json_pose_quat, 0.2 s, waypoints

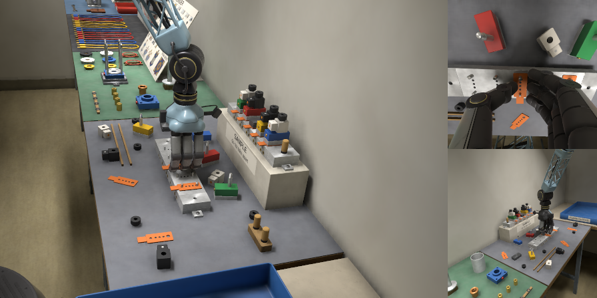R 603 -349 54, 0 0 -100, -40 -92 0, 17, tips 0 -21 176, 30 19 178, 0 19 178, -30 20 178. Camera -73 -1199 681, 62 63 -47, 74 -66 9
{"arm": {"position": [0.603, -0.349, 0.054], "rotation": [0.001, -0.979, 0.205, 0.002], "gripper": 0.017, "thumb": [0.000, -0.021, 0.176], "index": [0.030, 0.019, 0.178], "middle": [0.000, 0.019, 0.178], "ring": [-0.030, 0.020, 0.178]}}

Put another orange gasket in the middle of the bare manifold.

{"arm": {"rotation": [0.000, -0.980, 0.198, 0.002], "gripper": 0.018, "thumb": [0.000, -0.022, 0.176], "index": [0.030, 0.020, 0.178], "middle": [0.000, 0.020, 0.178], "ring": [-0.030, 0.020, 0.177]}}
